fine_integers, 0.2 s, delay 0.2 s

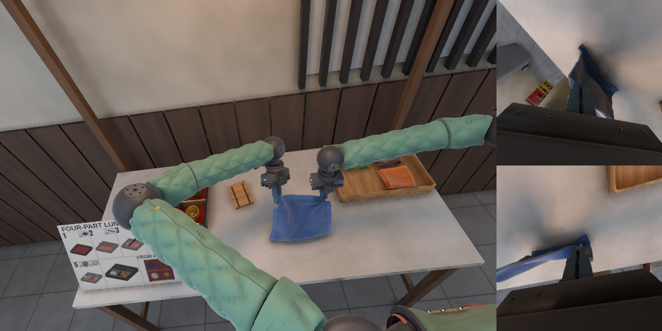R 639 116 1004, -1 0 -100, 0 -100 0, 4. L 639 295 1009, -47 0 -88, 57 -76 -31, 3. Base. Camera 46 353 1878, 67 4 -74, -6 -99 -10
63944,11602,100370,-31410,-63,98,357,63875,29531,100931,-27137,-9985,6807,274,0,0,0

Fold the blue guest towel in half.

68688,11614,95562,-31407,-63,31,54,68583,29555,96046,-27152,-10023,6734,0,6,-5,-2
